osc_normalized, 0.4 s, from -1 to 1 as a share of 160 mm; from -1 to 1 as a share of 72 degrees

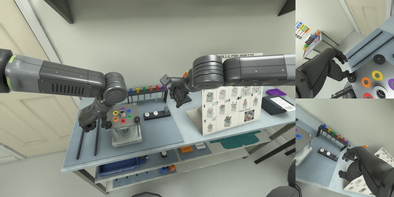R 414 -218 1054, 0 0 -100, 100 -9 0, 40, tips 15 19 124, 24 74 125, 7 74 125, -10 40 66, -21 39 60. L 399 118 998, 0 0 -100, -10 -100 0, 28, tips 11 -27 124, 23 -70 125, 6 -70 125, -10 -40 66, -21 -39 60. Base. Head -13 41. Camera 87 -19 1404, 71 -16 -68, -22 -98 1

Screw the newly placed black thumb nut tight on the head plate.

[0.008, -0.003, -0.004, 0.000, 0.000, 0.000, 0.15, 0.000, 0.000, 0.000, 0.000, 0.000, 0.000, 0.000, 0.000, 0.000, 0.000, 0.000, 0.000, 0.000, 0.000, 0.000, 0.094, -0.169, -0.002, 0.000, 0.000, 0.000, 0.38, 0.003, 0.010, 0.001, 0.000, 0.000, 0.000, 0.000, 0.000, 0.000, 0.000, 0.000, 0.000, 0.000, 0.000, 0.000, 0.000, 0.000, 0.000, 0.000, 0.000]
